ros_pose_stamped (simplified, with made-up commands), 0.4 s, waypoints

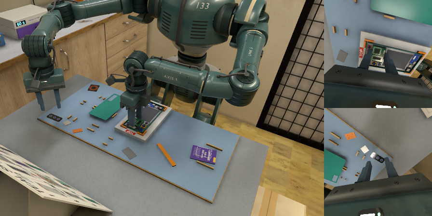R 541 -266 70, 0 0 -100, 76 -65 0, 38. L 421 -11 43, 0 0 -100, -100 0 0, 35. Base. Camera 996 342 616, -72 -33 -61, -46 88 8
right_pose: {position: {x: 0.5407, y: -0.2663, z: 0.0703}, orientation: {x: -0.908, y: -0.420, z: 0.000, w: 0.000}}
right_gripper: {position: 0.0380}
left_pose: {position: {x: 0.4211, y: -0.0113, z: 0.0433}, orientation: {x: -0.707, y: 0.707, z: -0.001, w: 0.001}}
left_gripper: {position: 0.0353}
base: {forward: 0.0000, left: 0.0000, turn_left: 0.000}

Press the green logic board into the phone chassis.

right_pose: {position: {x: 0.5408, y: -0.2665, z: 0.0703}, orientation: {x: -0.908, y: -0.420, z: 0.000, w: 0.000}}
left_pose: {position: {x: 0.4217, y: -0.0121, z: 0.0422}, orientation: {x: -0.704, y: 0.710, z: -0.002, w: 0.001}}
left_gripper: {position: 0.0504}
